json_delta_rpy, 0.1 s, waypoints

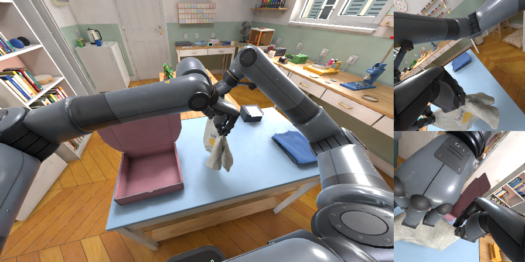R 535 -185 265, 0 0 -100, 14 99 1, 0, tips 13 39 123, 24 51 125, 6 45 63, -14 43 56. L 428 -194 268, -2 -1 -100, -11 99 -1, 0, tips 15 -37 124, 24 -50 125, 6 -50 123, -13 -48 121. Base. Head -14 43. Camera 130 -21 580, 71 -18 -68, -25 -97 0

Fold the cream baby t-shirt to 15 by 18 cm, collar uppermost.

{"right": {"position": {"x": 3.5, "y": -32.2, "z": -7.2}, "rotation": {"roll": -0.3, "pitch": 0.2, "yaw": 0.0}, "thumb": {"thumb_x": 5.6, "thumb_y": 20.8, "thumb_z": -8.0}, "index": {"index_x": -1.8, "index_y": -21.0, "index_z": -10.4}, "middle": {"middle_x": 0.0, "middle_y": 0.0, "middle_z": -0.1}, "ring": {"ring_x": 0.2, "ring_y": 0.1, "ring_z": 0.0}}, "left": {"position": {"x": 3.9, "y": -31.8, "z": -6.7}, "rotation": {"roll": 0.1, "pitch": -0.4, "yaw": 0.3}, "thumb": {"thumb_x": 4.8, "thumb_y": -27.1, "thumb_z": -12.0}, "index": {"index_x": -1.0, "index_y": 17.5, "index_z": -8.2}, "middle": {"middle_x": 0.0, "middle_y": 5.9, "middle_z": -2.9}, "ring": {"ring_x": -0.1, "ring_y": -0.6, "ring_z": -0.1}}, "head": {"pan": 0.2, "tilt": 0.0}}
